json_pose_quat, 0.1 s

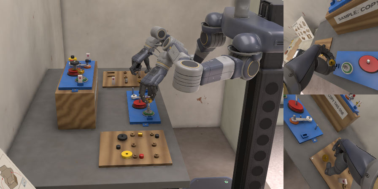R 432 -275 45, 0 0 -100, 91 42 0, 31, tips 15 15 107, 16 79 108, 6 43 74, -10 40 66, -21 39 59. L 433 131 90, 0 0 -100, -80 -60 0, 21, tips 15 -28 124, 24 -63 126, 6 -64 125, -10 -43 56, -22 -42 51. Base. Camera 588 1461 693, -9 -91 -40, -100 9 2
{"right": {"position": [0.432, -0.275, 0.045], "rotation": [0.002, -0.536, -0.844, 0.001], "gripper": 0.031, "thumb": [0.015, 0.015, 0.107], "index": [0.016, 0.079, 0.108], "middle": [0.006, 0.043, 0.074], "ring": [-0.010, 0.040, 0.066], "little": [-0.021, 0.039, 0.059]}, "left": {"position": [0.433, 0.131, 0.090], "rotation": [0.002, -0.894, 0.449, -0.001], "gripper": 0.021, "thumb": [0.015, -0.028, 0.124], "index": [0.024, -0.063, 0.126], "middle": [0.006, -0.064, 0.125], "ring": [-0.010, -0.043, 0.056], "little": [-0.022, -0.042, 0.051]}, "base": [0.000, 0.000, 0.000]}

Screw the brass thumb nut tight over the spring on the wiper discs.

{"right": {"position": [0.432, -0.274, 0.046], "index": [0.017, 0.079, 0.108]}, "left": {"position": [0.432, 0.124, 0.091], "rotation": [0.002, -0.925, 0.379, -0.001], "gripper": 0.006, "thumb": [0.016, -0.040, 0.121], "index": [0.023, -0.055, 0.124], "middle": [0.006, -0.058, 0.123], "ring": [-0.010, -0.042, 0.056], "little": [-0.021, -0.042, 0.051]}}
